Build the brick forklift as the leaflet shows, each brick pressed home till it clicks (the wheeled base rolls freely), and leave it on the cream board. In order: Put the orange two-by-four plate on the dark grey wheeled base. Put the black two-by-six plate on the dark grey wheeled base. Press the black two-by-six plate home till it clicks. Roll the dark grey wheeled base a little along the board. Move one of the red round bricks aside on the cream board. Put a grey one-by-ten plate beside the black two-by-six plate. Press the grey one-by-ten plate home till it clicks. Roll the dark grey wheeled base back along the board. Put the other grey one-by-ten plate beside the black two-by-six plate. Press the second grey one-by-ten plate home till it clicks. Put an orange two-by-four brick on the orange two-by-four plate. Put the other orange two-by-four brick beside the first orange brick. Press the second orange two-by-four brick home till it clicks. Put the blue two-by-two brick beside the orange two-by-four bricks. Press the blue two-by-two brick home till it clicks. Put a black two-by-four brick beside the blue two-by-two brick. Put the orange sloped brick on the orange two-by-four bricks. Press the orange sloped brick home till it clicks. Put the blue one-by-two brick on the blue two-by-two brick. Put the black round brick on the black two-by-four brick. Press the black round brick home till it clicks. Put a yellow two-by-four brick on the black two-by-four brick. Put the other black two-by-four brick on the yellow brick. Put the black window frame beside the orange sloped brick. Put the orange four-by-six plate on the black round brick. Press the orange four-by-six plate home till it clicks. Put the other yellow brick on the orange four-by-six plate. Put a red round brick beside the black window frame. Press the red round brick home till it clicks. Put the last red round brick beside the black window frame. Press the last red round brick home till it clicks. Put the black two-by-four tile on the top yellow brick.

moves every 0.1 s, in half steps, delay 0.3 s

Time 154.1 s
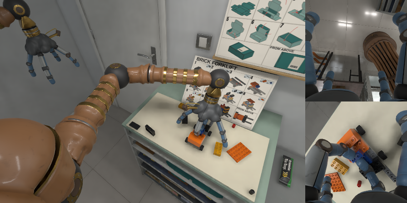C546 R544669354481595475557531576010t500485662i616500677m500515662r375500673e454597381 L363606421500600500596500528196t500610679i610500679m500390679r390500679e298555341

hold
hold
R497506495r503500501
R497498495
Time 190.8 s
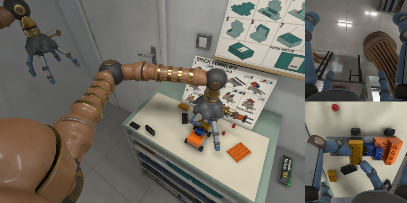C546 R551665363500600500401500485034t500473662i645500658m500527662r357500660e449592382 L364605421500600500596500528196t500610679i610500679m500390679r390500679e298555341

R468482530506546500500t500501499i496500504m500497498r505500504e464490502
R464492537508554500500t500500501i499500500m500499500r500500499e454498501
R460498543509558498500t500501500i499500501m500498500r503500502
R458500544509560498500i496500503m500499500r505500504
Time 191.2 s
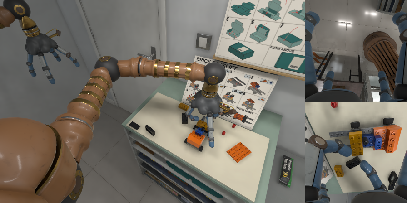C546 R547659368501600503400501506032t500474662i646500658m500526662r355500658e443587382 L364605421500600500596500528196t500610679i610500679m500390679r390500679e298555341

R459504542509562496500i502500499m500500501r498500498
R460514543507558496500t500502499i498500501m500498499r500500501
R463528539506552495500t500501500i503500497m500499500r495500497
R473544528506540495500t500500501i503500498m500500501r497500498
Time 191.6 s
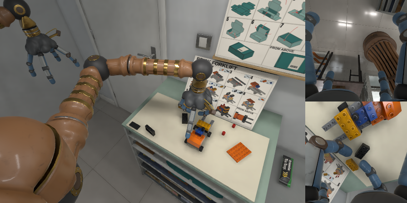C546 R539659378505599509413500550029t500475662i642500661m500524662r359500662e430586382 L364606421500600500596500528196t500610679i610500679m500390679r390500679e298555341

R480550517503526497500m500501501
R490542507502514499500
R496526501
R499510498
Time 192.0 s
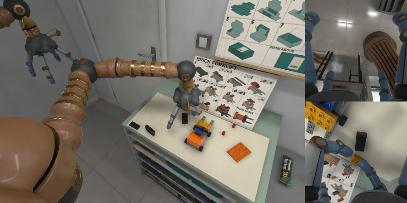C546 R533667386512599510437500577028t500476663i645500658m500524662r355500658e420591380 L363606421500600500596500528196t500610679i610500679m500390679r390500679e298555341

R499500498500500500500
hold
hold
R499508498
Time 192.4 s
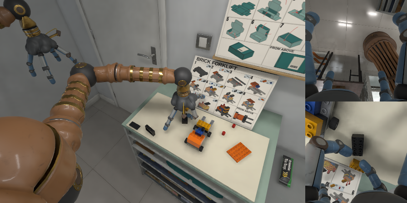C546 R532672387512599510440500580029t500475663i646500658m500524663r354500658e420593380 L364605421500600500596500528196t500610679i610500679m500390679r390500679e298555341

R501518498
R501526498e501526498
R499528498
R497524497
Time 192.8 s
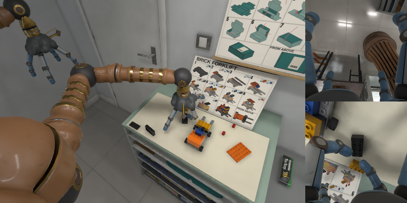C546 R532675387512599510440500580029t500475663i646500658m500524663r354500658e420594380 L363606421500600500596500528196t500610679i610500679m500390679r390500679e298555341

R499514498
R499508498
R499504498
hold
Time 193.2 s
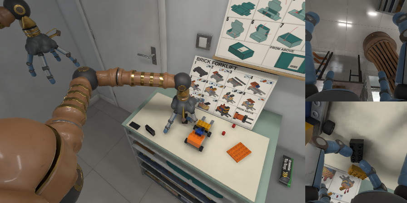C546 R532680387512599509440500580029t500475663i646500658m500524663r354500658e420598380 L364605421500600500596500528196t500610679i610500679m500390679r390500679e298555341

hold
Rt500503500m500497500
Rt500505500m500495500
Rt500505500
Rt500500499m500499499
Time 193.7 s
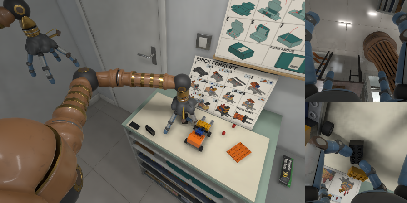C546 R532681387512599509440500580028t500476663i646500658m500524663r354500658e420598380 L364606421500600500596500528196t500610679i610500679m500390679r390500679e298555341

Rt500502498i497500502m500496497r502500502
Ri495500505r505500504
Ri493500506r506500505
Ri492500506r505500504
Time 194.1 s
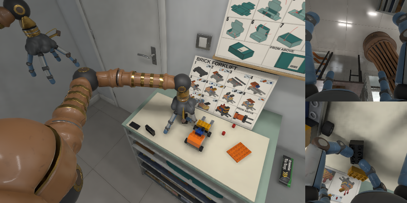C546 R532681387512599509440500580025t500478663i645500658m500523663r354500658e420598380 L364606421500600500596500528196t500610679i610500679m500390679r390500679e298555341

Ri494500504r506500505
Ri495500503r506500504
Ri495500504r504500503
hold
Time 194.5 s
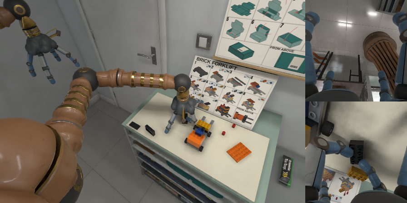C546 R532681387512599509440500580025t500478663i637500664m500523663r361500664e420598380 L364606421500600500596500528196t500610679i610500679m500390679r390500679e298555341

R501490498i495500503r503500502
R501478498
R499456498
R499436498
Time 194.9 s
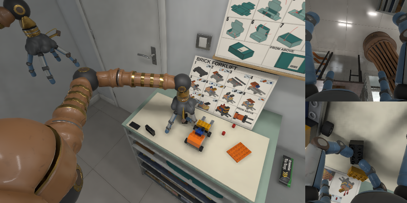C546 R532680387512599509440500580025t500478663i634500667m500523663r365500667e420598380 L364606421500600500596500528196t500610679i610500679m500390679r390500679e298555341

R497418497
R497408495500498500500
R500414487500494500500
R500430477500488500500e506470502
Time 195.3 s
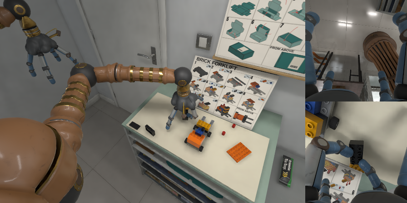C546 R532665387513599510440500580025t500478663i631500668m500523663r368500668e419590380 L363606421500600500596500528196t500610679i610500679m500390679r390500679e298555341

R500454456500474500500e510486503
R502476436500460500500e518492503
R511490426499450502500
R521496427499442502500
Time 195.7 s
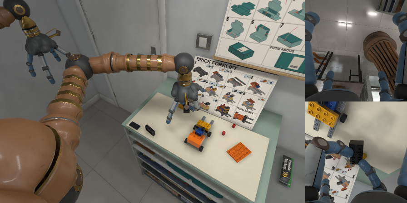C546 R532652382512599511431500573025t500478663i631500668m500523663r368500668e420582381 L364606421500600500596500528196t500610679i610500679m500390679r390500679e298555341

R533500439500440500500
R541502452500440500500
R549506468498442499500
R554512480498446499500
